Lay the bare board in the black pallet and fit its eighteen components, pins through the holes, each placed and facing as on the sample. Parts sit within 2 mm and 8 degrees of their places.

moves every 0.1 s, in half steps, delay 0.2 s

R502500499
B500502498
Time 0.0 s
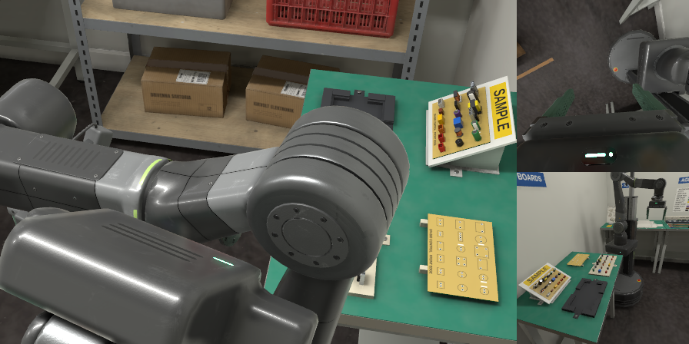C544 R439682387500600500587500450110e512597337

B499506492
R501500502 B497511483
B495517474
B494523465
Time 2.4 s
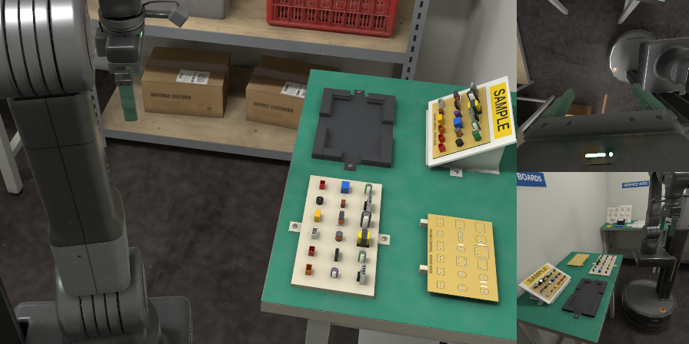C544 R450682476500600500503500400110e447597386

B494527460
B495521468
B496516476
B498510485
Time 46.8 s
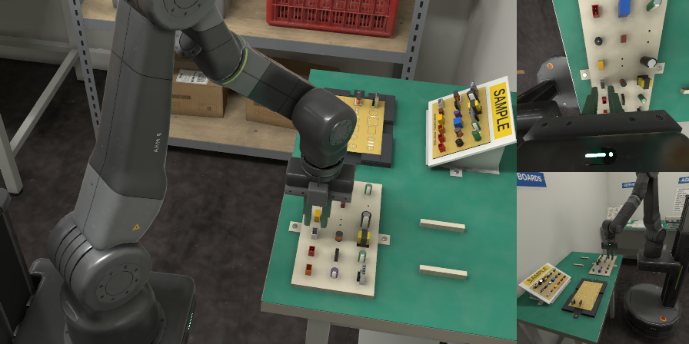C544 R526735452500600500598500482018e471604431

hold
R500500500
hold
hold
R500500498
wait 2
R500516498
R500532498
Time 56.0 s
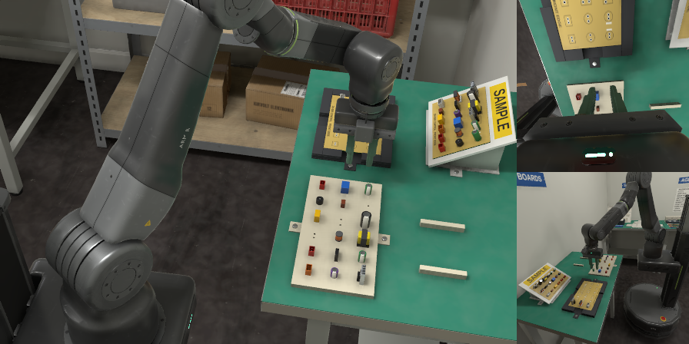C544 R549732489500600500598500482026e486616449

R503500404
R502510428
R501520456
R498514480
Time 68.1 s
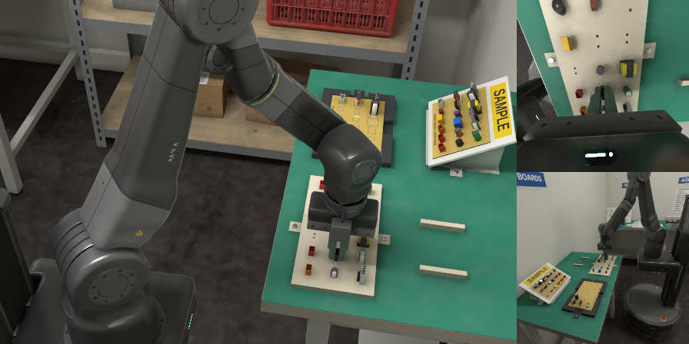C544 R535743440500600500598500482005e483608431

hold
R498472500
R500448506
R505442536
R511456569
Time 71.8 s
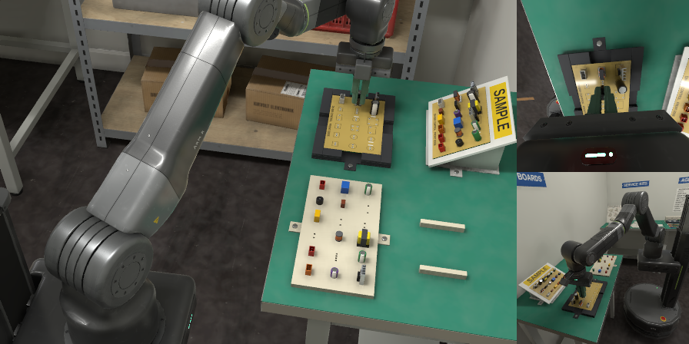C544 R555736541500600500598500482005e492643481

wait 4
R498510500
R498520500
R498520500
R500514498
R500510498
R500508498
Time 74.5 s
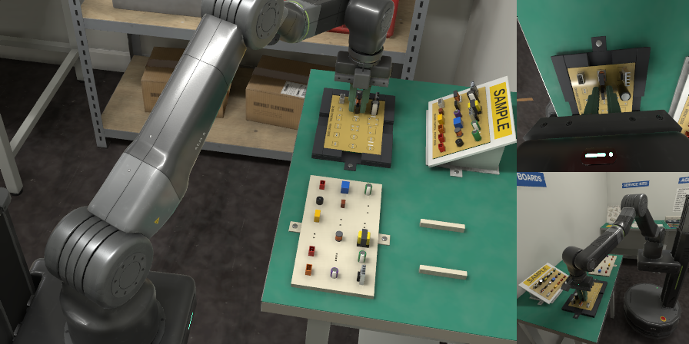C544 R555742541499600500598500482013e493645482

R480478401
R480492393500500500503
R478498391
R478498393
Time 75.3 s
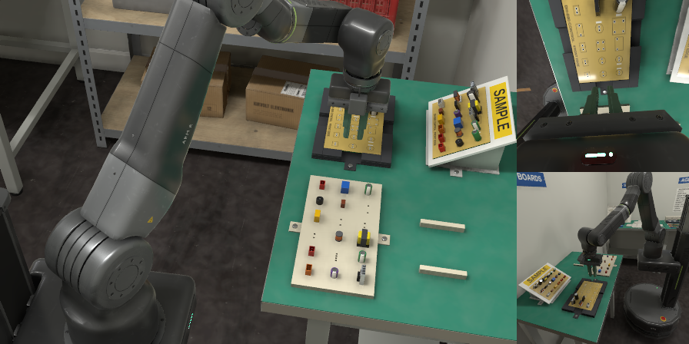C544 R547732505500600500598500482016e486621459

R478498395
R480500401
R484510425
R490520455
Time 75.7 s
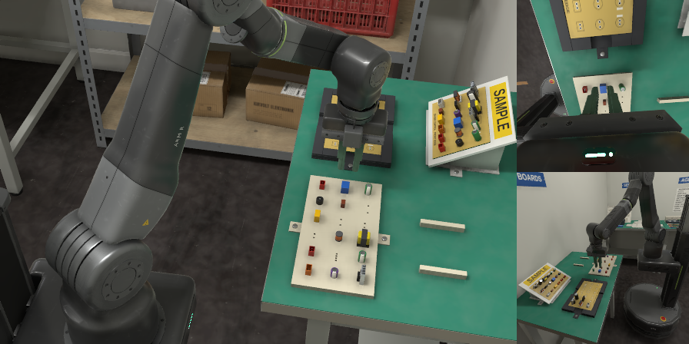C544 R543732482500600500598500482016e482613446

R496516478
hold
hold
hold
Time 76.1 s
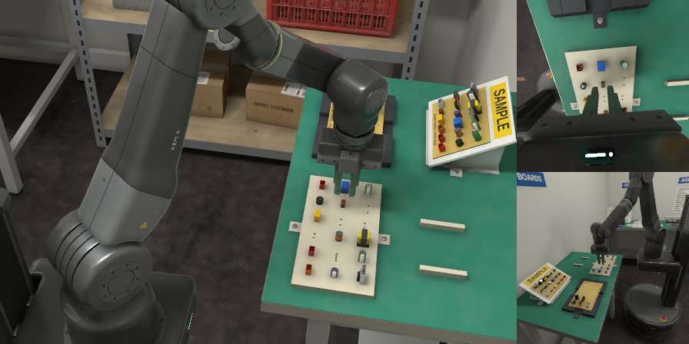C544 R541734471500600500598500482016e481611442

R498516500
R498532500
R498538500
R500532498
R500520498
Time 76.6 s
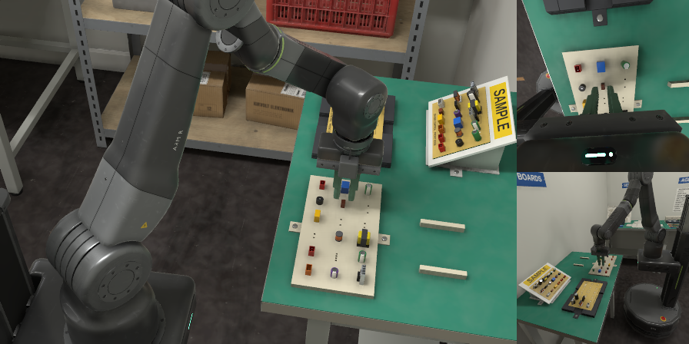C544 R541738471500600500598500482016e483612444

hold
hold
R498498498500500498484
hold
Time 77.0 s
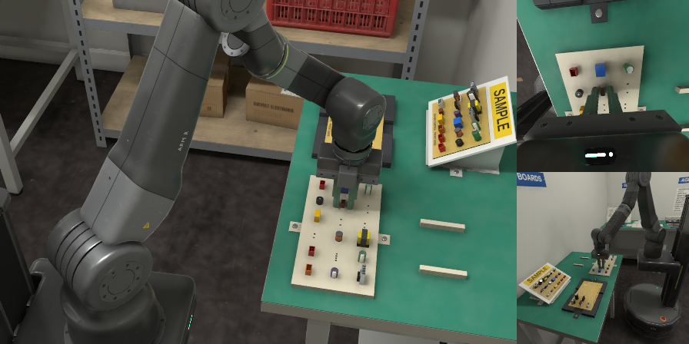C544 R541743471500600500598500482016e486614446

hold
hold
hold
hold
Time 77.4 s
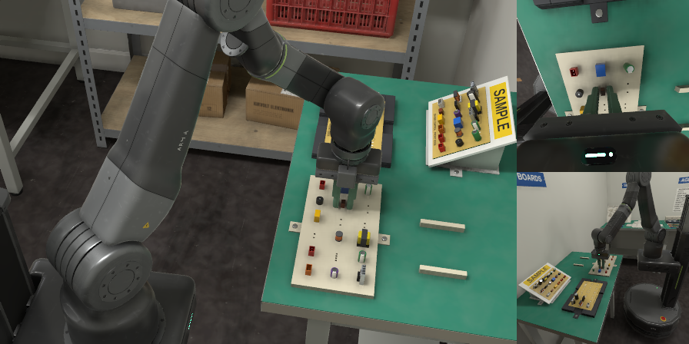C544 R541743471500600500598500482007e486614446

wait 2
R498470500
R499442508
R501440540
R504458576
R506478600
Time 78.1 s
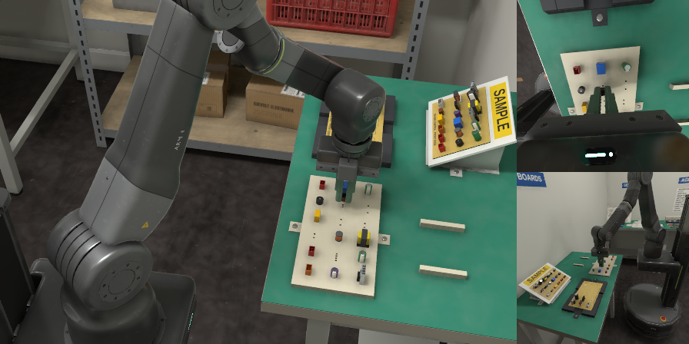C544 R541739471500600500598500482007e482612444

R506490608
R507496612
R507498612
R507498610
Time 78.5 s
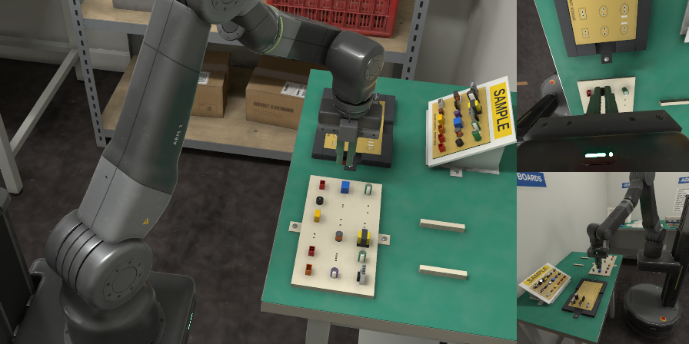C544 R542731491500600499598500482007e482615451

R507498610
R505498612
R505498612
R506500606
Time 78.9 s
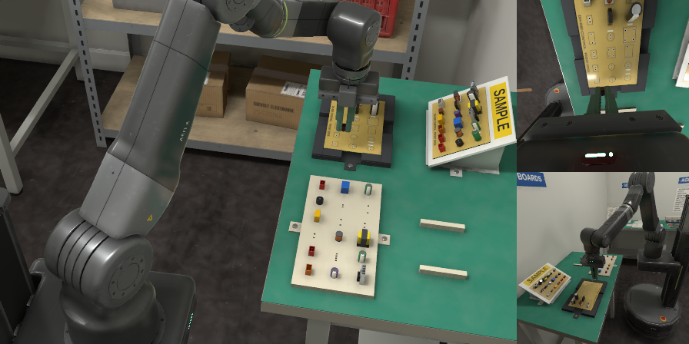C544 R544731515500600499598500482007e484623464

R505504594
R503518562
R500528530502500500500
R501522508
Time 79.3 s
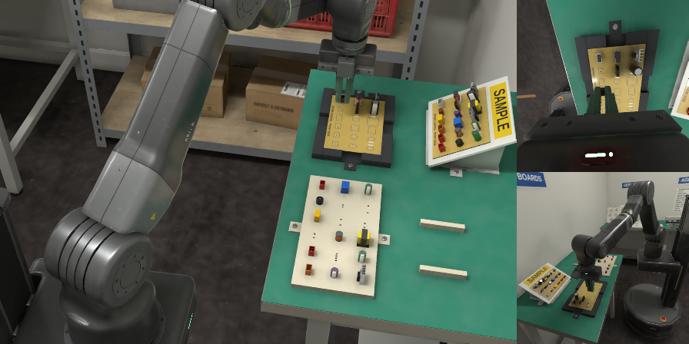C544 R545732538500600499598500482007e486635477

hold
hold
hold
hold
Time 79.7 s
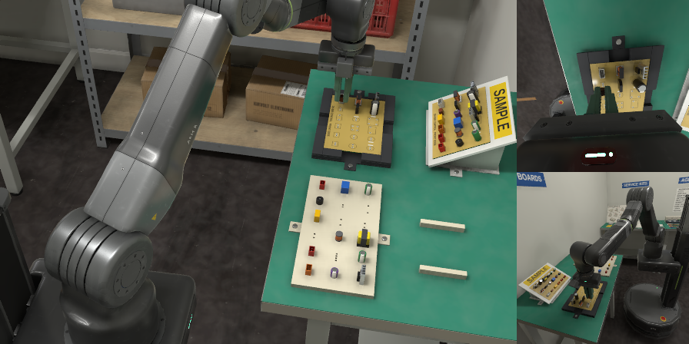C544 R546736543500600500598500482007e487639481

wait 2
R500510498
R500520498
R500520500
R500514500
R498510498
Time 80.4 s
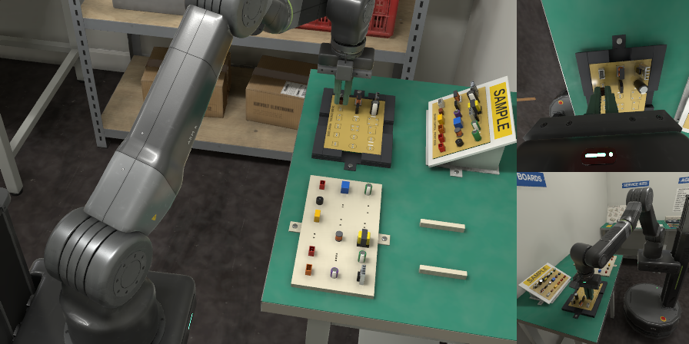C544 R546738542500600500598500482007e488640481

R498508498
R500506498
R500506498
hold
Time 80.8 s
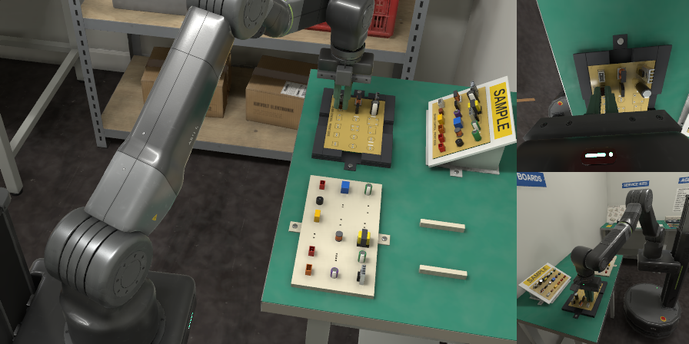C544 R546741542500600500598500482007e488641482

hold
hold
R498498498500500500510
R498498498500500500506
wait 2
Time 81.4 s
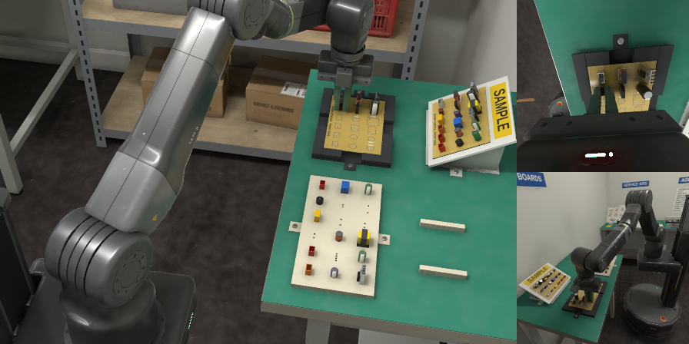C544 R546742542500600500598500482007e488642482

hold
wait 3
R500472498
R499448490
R499444458
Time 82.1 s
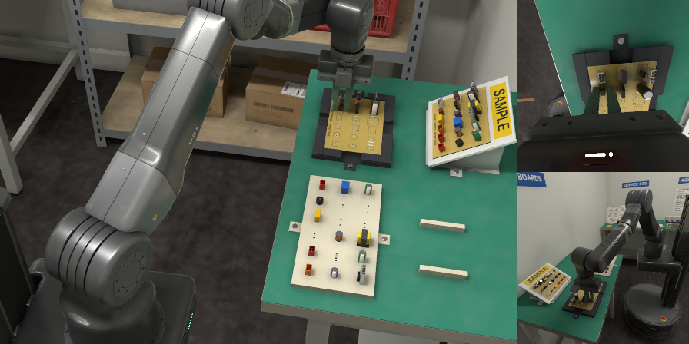C544 R546742542500600500598500482013e488642482

R500460424
R502478402
R502492394500500500516
R501498390
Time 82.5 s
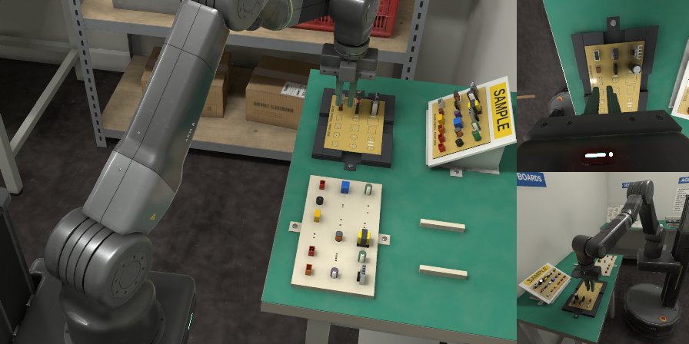C544 R546732532500600500598500482013e486633475

R501498390
R502498392
R502498392
R502498392
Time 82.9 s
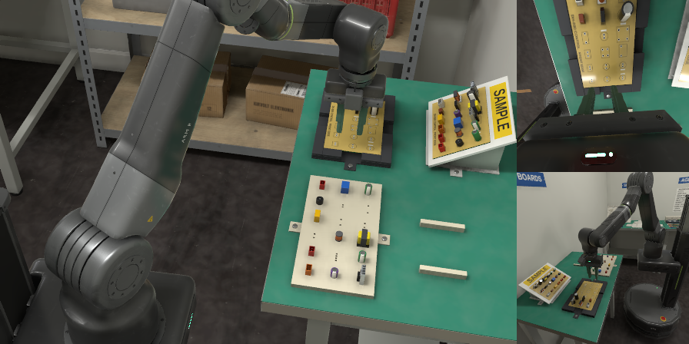C544 R547732508500600500598500482029e485623462

R502500392
R502500392
R501498390
R502498392
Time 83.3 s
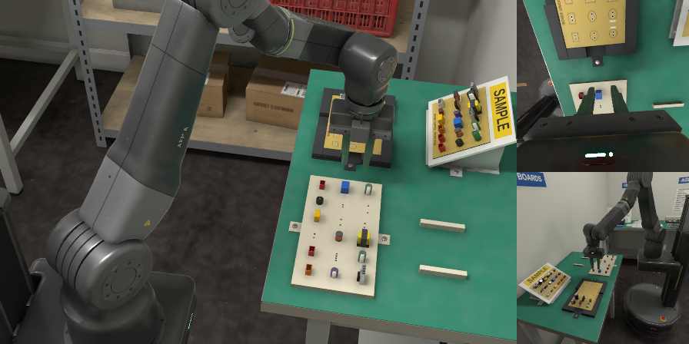C544 R547732485500600500598500482029e485616450

R502498392
R500498394
R500500400
R500510426
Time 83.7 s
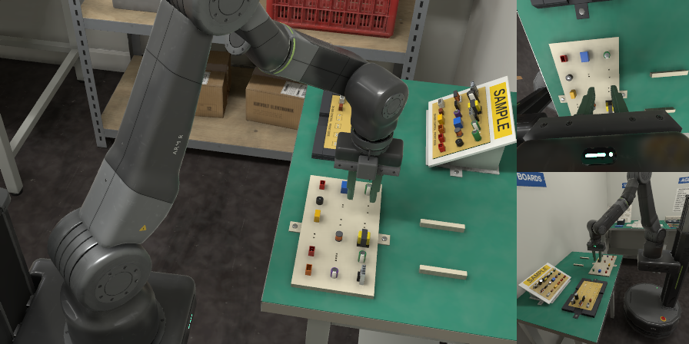C544 R547732465500600500598500482029e484611439

R500518454
R498516480
R500506494
hold
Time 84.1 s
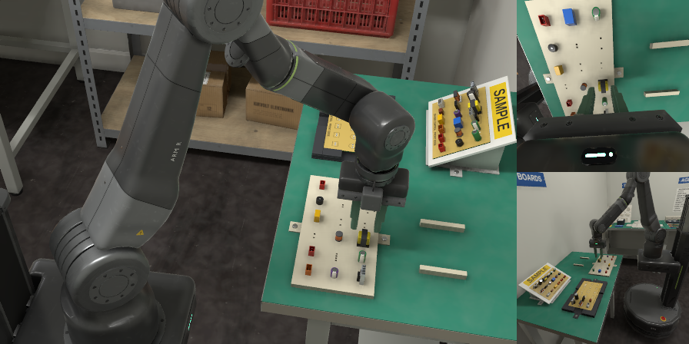C544 R548734449500600500598500482029e484609432

hold
R498514498
R498528498
R498534500
R500530500
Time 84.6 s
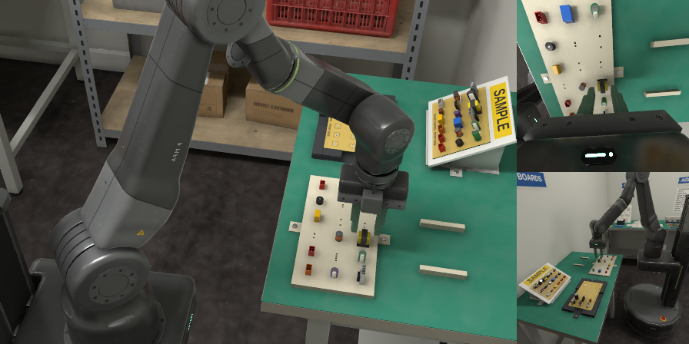C544 R548736448500600500598500482029e486610433

R498518498
hold
hold
R498498498500500500486
